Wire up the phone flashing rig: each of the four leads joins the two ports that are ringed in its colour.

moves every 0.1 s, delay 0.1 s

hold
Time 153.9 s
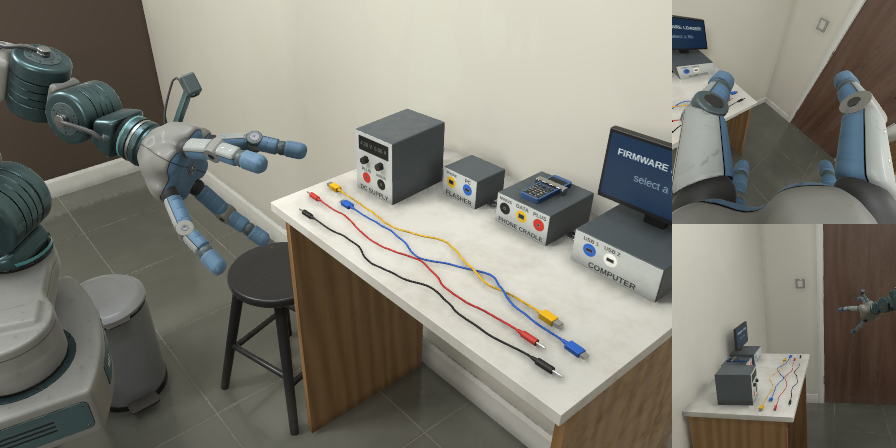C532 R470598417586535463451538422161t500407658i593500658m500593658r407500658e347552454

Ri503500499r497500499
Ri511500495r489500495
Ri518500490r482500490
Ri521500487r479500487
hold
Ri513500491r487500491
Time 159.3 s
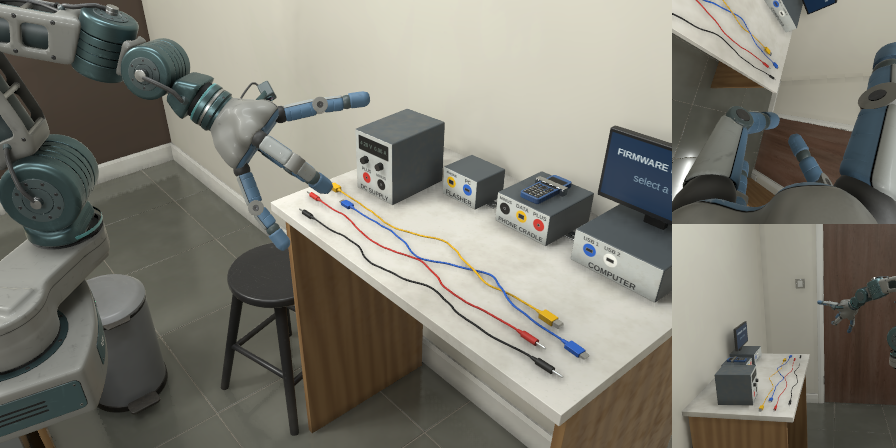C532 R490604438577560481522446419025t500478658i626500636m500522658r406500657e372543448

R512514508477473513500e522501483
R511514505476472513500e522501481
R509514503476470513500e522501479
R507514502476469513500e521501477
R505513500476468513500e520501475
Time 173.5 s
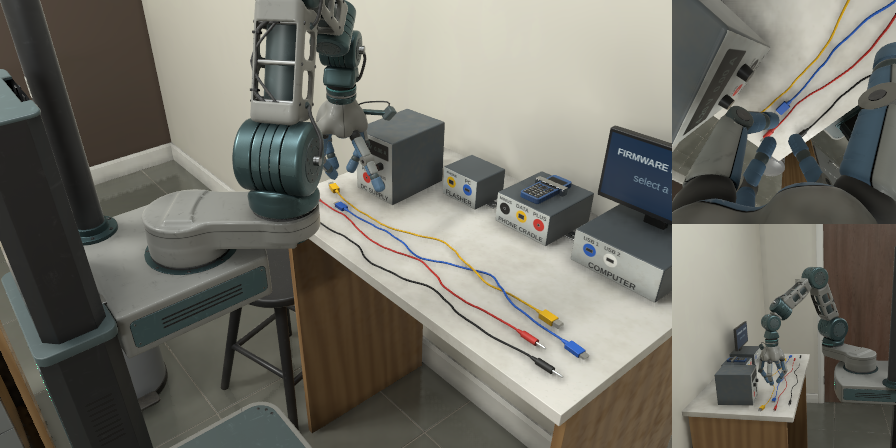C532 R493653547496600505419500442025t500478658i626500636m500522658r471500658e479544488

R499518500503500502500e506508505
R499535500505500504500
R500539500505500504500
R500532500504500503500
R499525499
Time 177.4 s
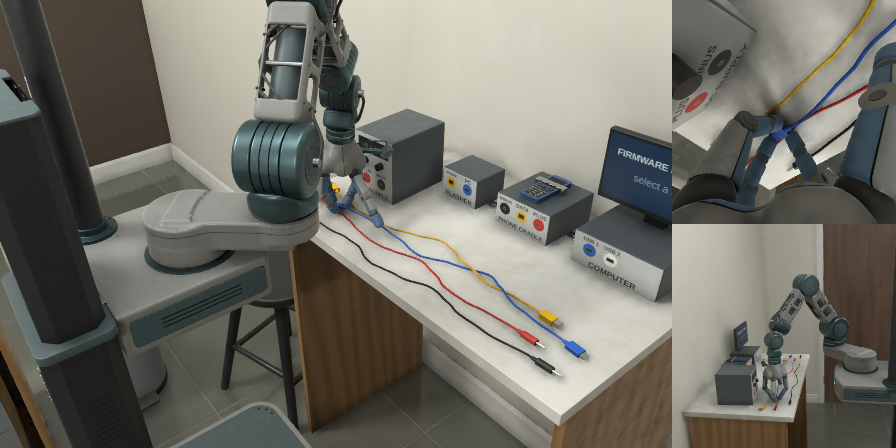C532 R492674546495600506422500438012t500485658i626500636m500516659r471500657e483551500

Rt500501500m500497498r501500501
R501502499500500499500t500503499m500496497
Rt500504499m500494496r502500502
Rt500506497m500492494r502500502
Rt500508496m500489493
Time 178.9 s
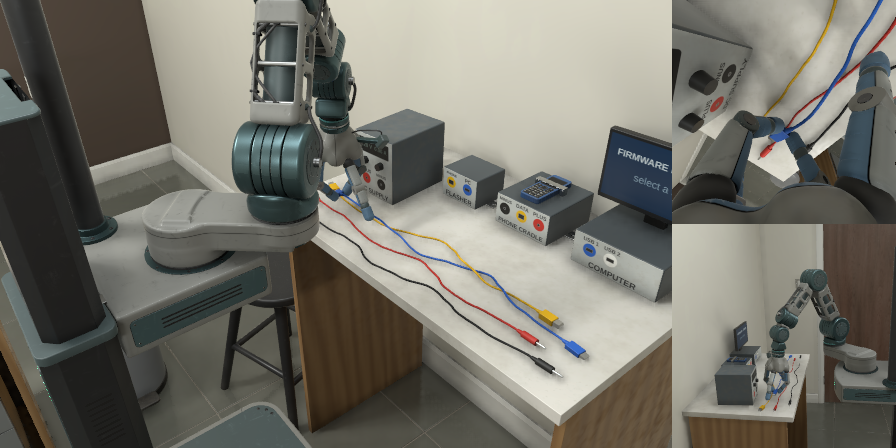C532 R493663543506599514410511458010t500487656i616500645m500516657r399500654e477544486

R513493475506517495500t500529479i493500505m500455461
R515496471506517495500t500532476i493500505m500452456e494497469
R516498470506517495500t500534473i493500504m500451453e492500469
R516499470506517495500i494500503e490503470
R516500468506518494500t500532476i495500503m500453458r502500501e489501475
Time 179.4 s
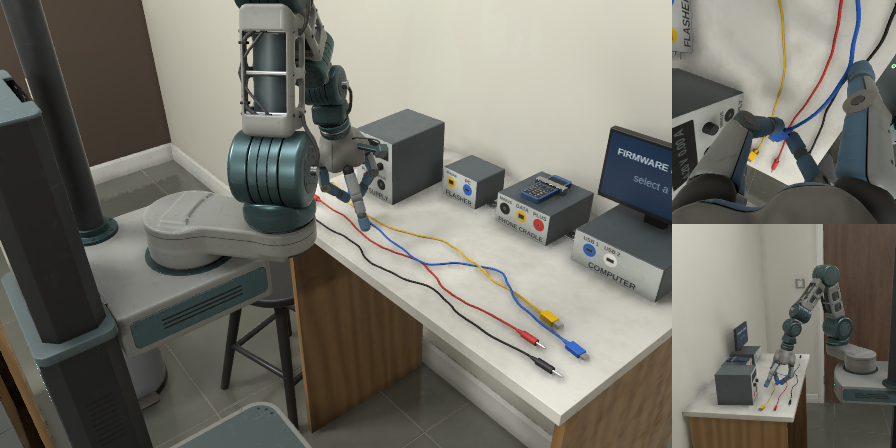C532 R501660529520596521403523490010t500488656i606500652m500516657r402500655e473543470

R516500469506518494500t500528480i494500503m500457464e489501478
R517499471506517495500t500531478i495500503m500454460e488502479
R517499474506517495500t500534474i497500501m500451454e489502484
R519500479506517495500t500532476i497500501m500453458
R523500490505517498500t500528480m500457464
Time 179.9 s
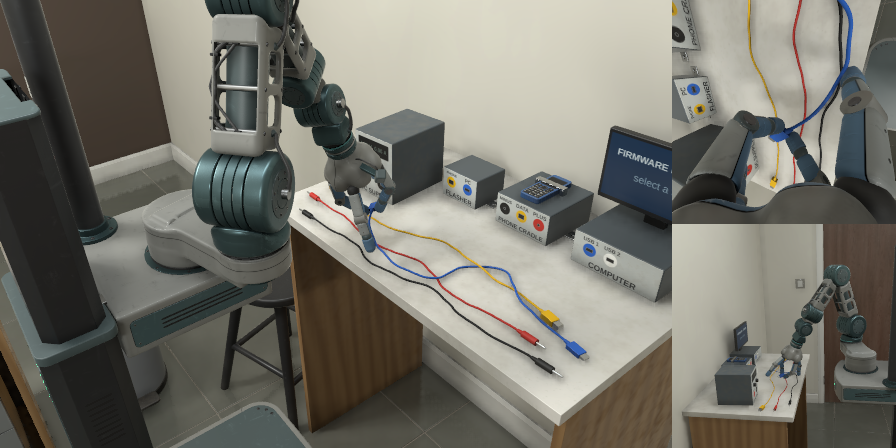C532 R510660514536590523408531524010t500488656i599500655m500516657r404500656e468543461

R527500499505517502500t500531477i497500501m500454459
R531500511505517506500t500534474i499500501m500451454
R534500522505516508500t500534473m500450452r499500500
R536499528505516509500
R536499529505516509500
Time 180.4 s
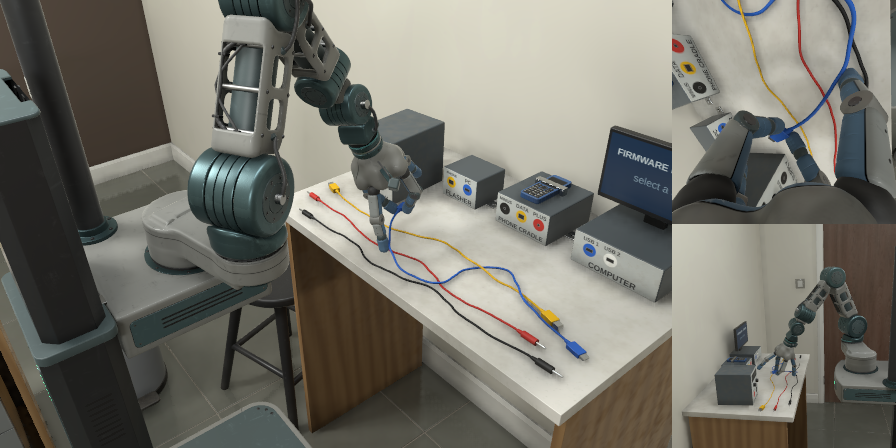C532 R526660519536591519418521554009t500488656i597500656m500516657r403500656e478547467

R535499529505516508500i501500499
R535501529505516508500
R535504528505516509500
R531506523505514508500
R518505513503508504500
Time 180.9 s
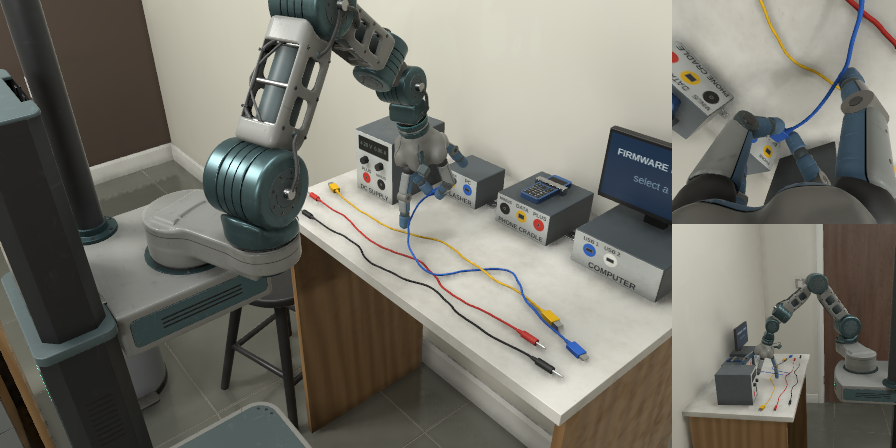C532 R544661533526595518436503577009t500488656i598500656m500516657r403500656e493554479

Rt500533474i499500500m500451454
R499499500t500529479i497500501m500456462r502500500
Rt500525484i493500503m500461471r504500502
Rt500520489i504500498m500466477r496500497
Ri521500488r481500489
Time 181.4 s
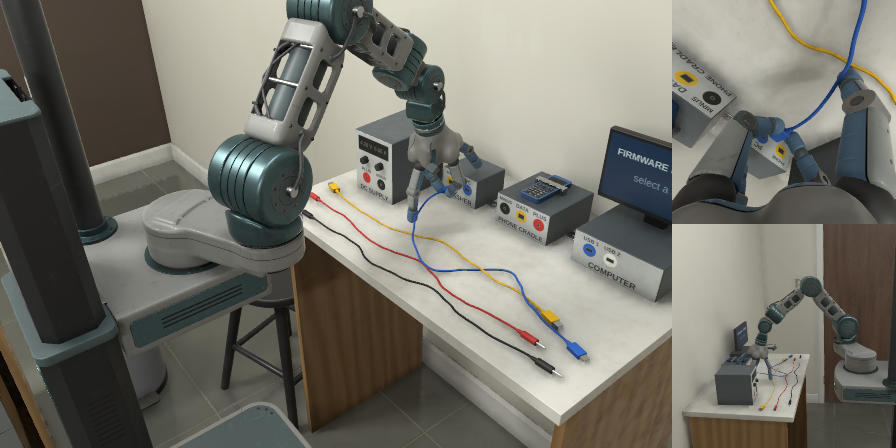C532 R547662535525595519439500580010t500488656i594500657m500517657r405500657e494555480

Rr479500487
Ri521500486m500467477r479500486
Ri516500487r484500487
hold
hold
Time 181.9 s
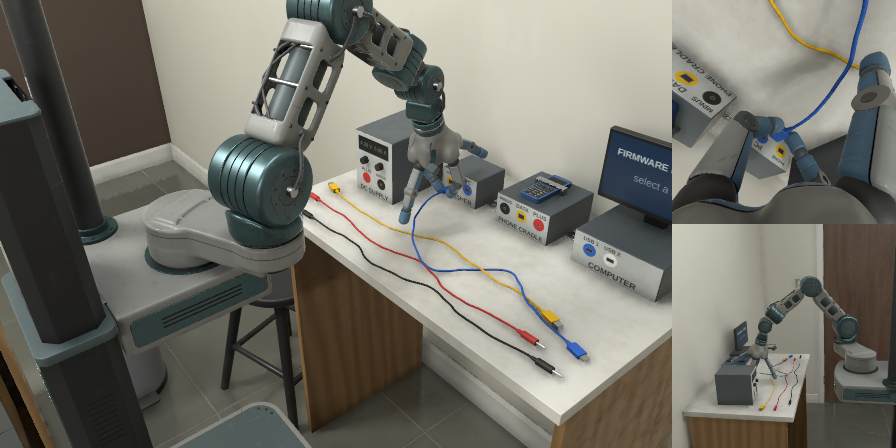C532 R547662535525595519439500579010t500487657i622500640m500516657r379500640e494555480

hold
hold
hold
R504509502504500498500
R509517505507499495500
R513516507
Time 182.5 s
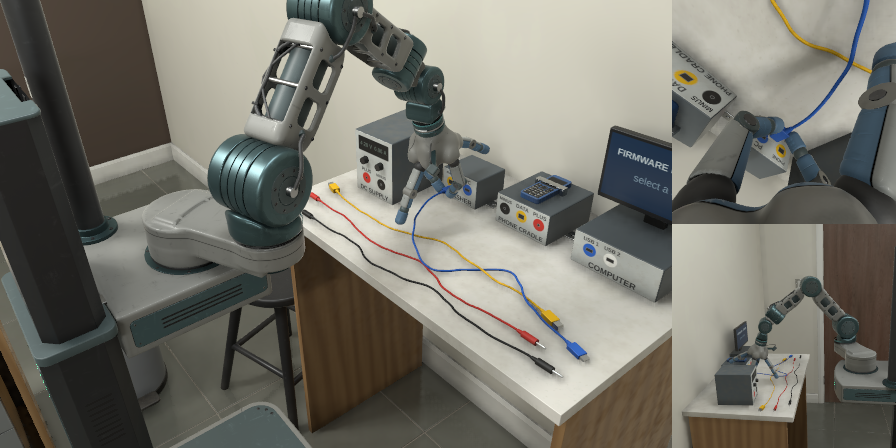C532 R548664536527594522439499579010t500487657i626500636m500516657r376500637e495557481

R514507509
R512502509501500500500
R508501506
R506500504
R504501504
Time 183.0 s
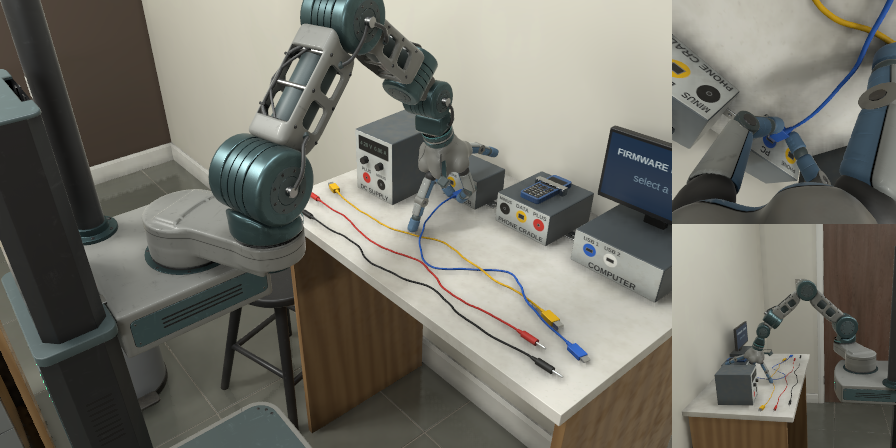C532 R554667540528593525439497579010t500487657i626500636m500516657r376500637e499560484

R503500503
R503500502
hold
hold
hold
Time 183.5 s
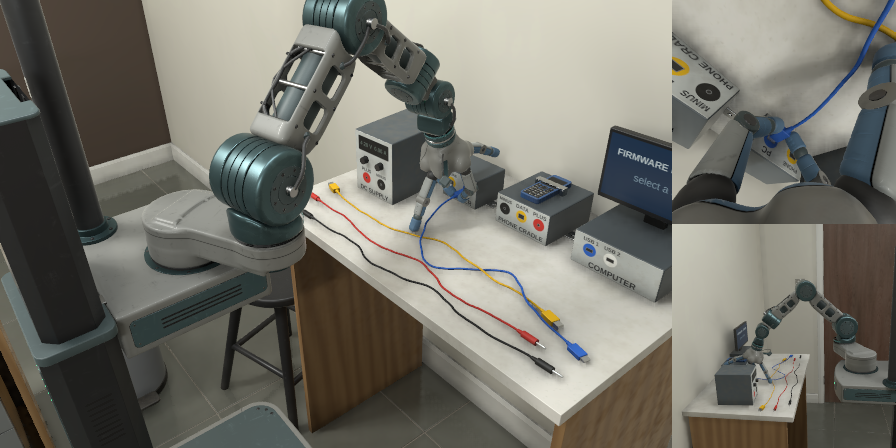C532 R554668540528593525438497579010t500487657i626500636m500516657r376500637e499560484

R504499503
R506500504
R507500506
R509499507
hold
R509497507
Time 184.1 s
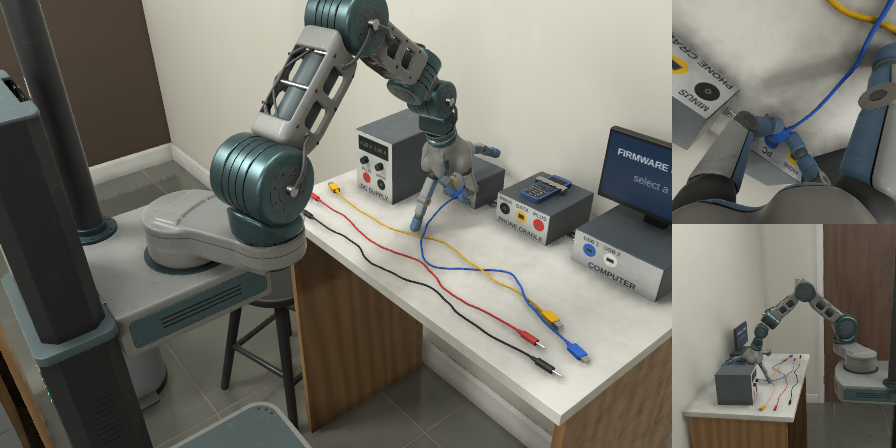C532 R555668541527593524438498579010t500487657i626500636m500516657r376500637e500561485

R509496507
hold
hold
hold
R503499502
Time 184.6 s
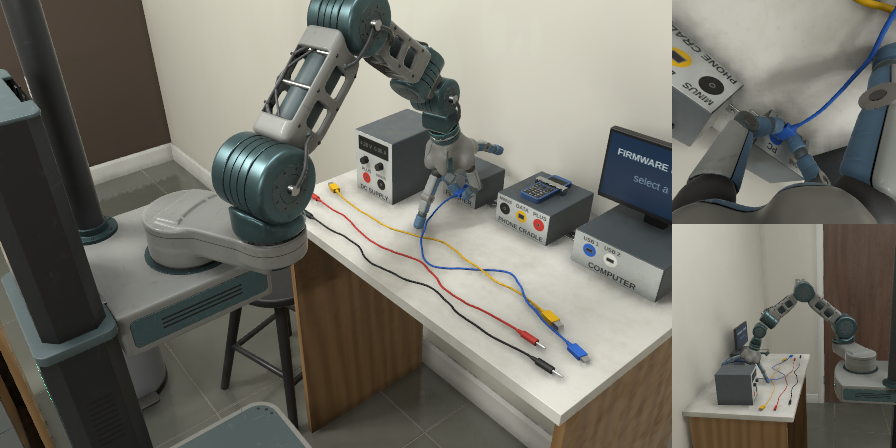C532 R556667542528593525438497579010t500487657i626500636m500516657r376500637e500561485

hold
hold
hold
hold
hold
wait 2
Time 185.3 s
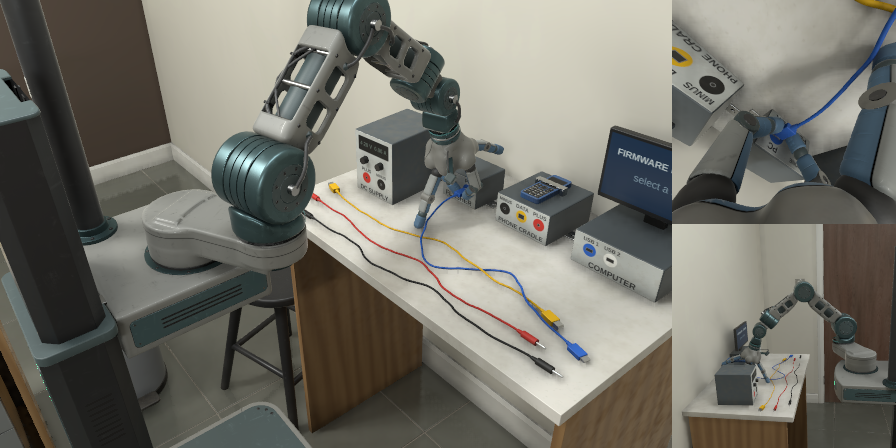C532 R557667542528593525438497579010t500487657i626500636m500516657r376500637e501561485

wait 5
R500499500
R499500498
R500500499
R502500501
R504500503
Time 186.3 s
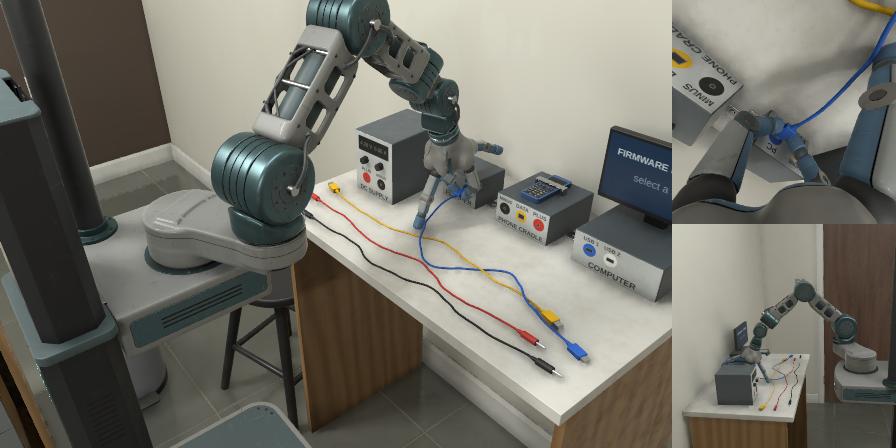C532 R556667542528593525438497579010t500487657i626500636m500516657r376500637e500561485

R505500504
R506499504
R506499504
R506499504
R507498505
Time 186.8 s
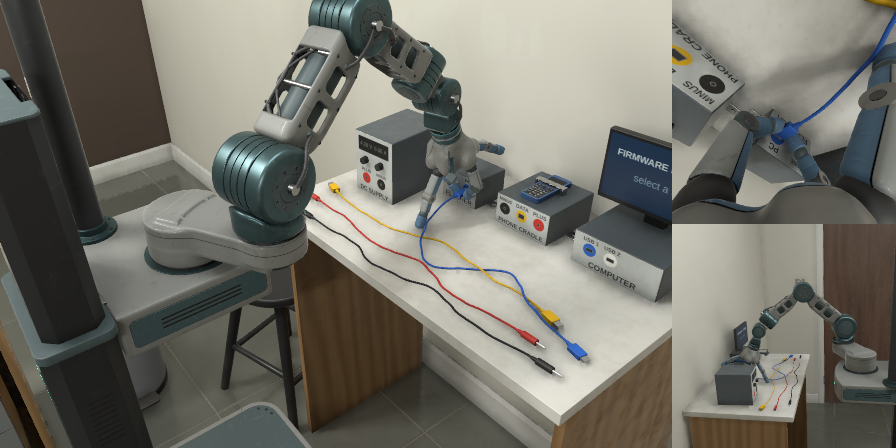C532 R558667543528593525438497579010t500487657i626500636m500516657r376500637e501561486

R506498504e501503500
R506498504e501504500
R505499503e501503500
hold
hold
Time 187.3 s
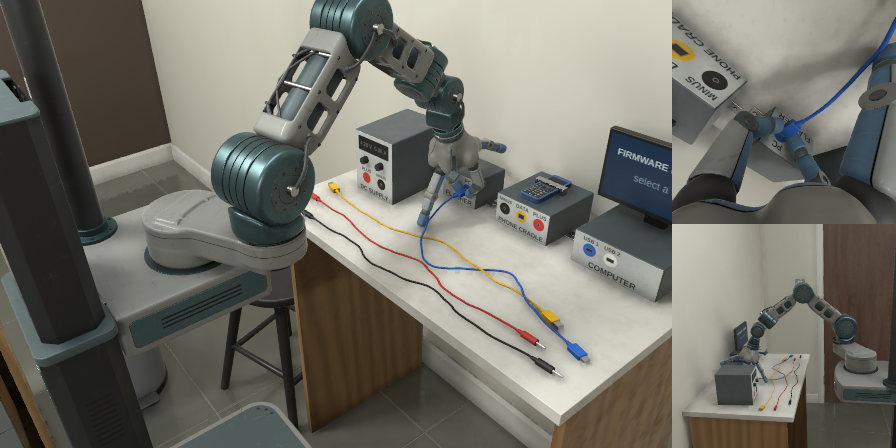C532 R558667544528593525438497579010t500487657i626500636m500516657r376500637e501562486

hold
hold
hold
hold
hold
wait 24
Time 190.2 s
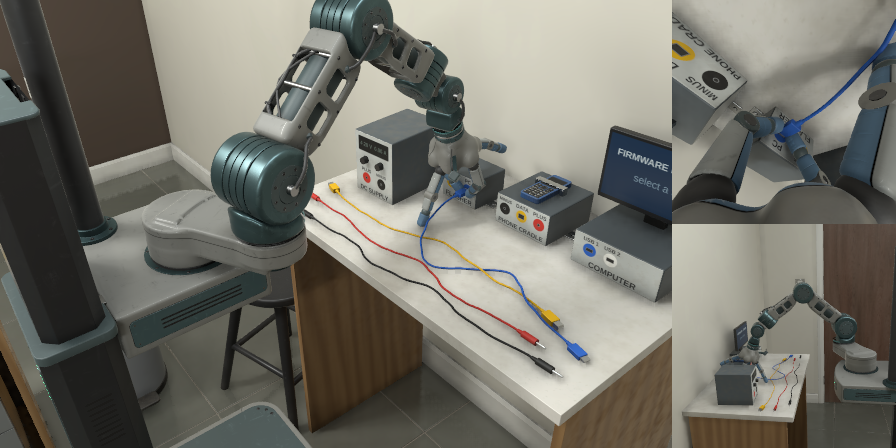C532 R558667544528593525438497579010t500487657i626500636m500516657r376500637e501562486

hold
hold
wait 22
R503499502
R502499501
R501499500
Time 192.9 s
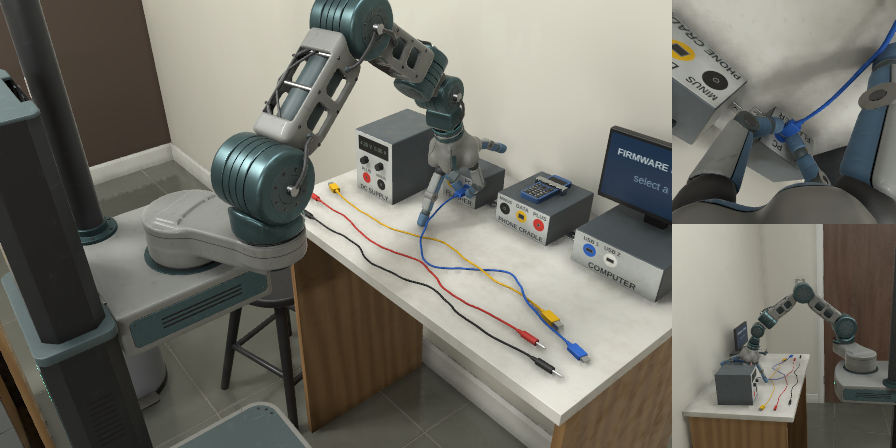C532 R558667544528593525438497579010t500487657i626500636m500516657r376500637e501562486

R500499500
hold
hold
Rt500489499m500508500
Rt500486497m500510499
Rt500487496
